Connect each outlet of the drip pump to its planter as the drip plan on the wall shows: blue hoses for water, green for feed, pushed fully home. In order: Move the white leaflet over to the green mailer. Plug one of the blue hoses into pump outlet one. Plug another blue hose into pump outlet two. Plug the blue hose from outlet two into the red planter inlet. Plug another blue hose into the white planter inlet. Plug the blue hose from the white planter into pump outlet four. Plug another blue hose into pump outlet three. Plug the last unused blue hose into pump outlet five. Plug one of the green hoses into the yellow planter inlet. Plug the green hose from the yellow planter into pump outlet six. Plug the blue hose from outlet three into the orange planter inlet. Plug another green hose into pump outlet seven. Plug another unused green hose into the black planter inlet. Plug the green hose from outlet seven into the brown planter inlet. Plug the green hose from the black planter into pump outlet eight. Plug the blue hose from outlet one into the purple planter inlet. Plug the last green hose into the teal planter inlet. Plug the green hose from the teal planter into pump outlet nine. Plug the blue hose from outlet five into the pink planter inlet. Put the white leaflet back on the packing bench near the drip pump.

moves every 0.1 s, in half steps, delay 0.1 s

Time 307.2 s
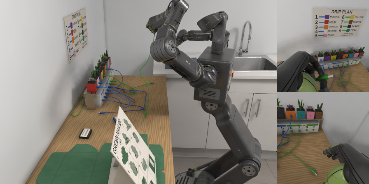C525 R545646704473591468424500565096t515488623i521606624m504606625r487607622l472604602e653609717 L525579604502581559600500497002t518466606i519443607m507455563r490457556l478458551e525575512

L524556525467524501500
L516534515482514502500
L506510501494506501500
L503500493
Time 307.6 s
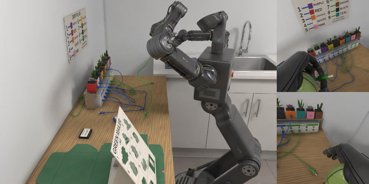C525 R545647704473591468424500565096t515488623i521606624m504606625r487607622l472604602e653609717 L530589609508591542599500483002t518466606i519443607m507455563r490457556l478458551e523574518

hold
hold
hold
B501497500
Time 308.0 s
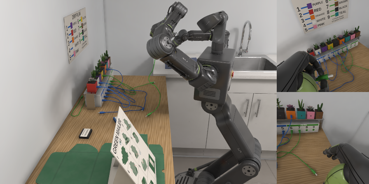C525 R545646704473591468424500565096t515488623i521606624m504606625r487607622l472604602e653609717 L530589608508591542598500482002t518466606i519443607m507455563r490457556l478458551e523574518

B503490498
B506481496
B508471494
B511462493
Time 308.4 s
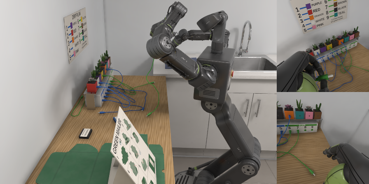C525 R547646709473591469424500565096t515488623i521606624m504606625r487607622l472604602e655609725 L530589613508590542598500482002t518466606i519443607m507455563r490457556l478458551e523574526

B513454491
B515448490
L500498502 B516445489
B517443489
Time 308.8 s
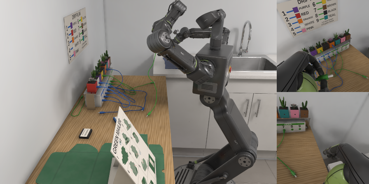C525 R554646733472591469426500567096t515488623i521606624m504606625r487607622l472604602e663609746 L535589638509590542598500479002t518466606i519443607m507455563r490457556l478458551e525574551

B517442489
B516442489
B515445489
B515450490
